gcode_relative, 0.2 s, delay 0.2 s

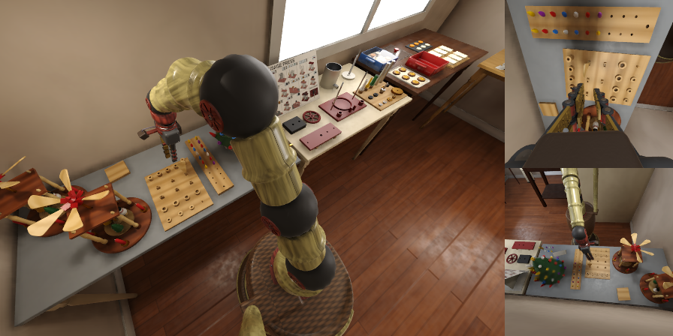R 609 302 955, 6 22 -97, -95 -29 -13, 20. Base. Camera 42 167 1590, 50 -21 -84, -38 -92 0

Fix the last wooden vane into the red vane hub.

G91 G1 X4.3 Y-1.4 Z-21.2 A-2.0 B0.5 C-1.2 S20.0
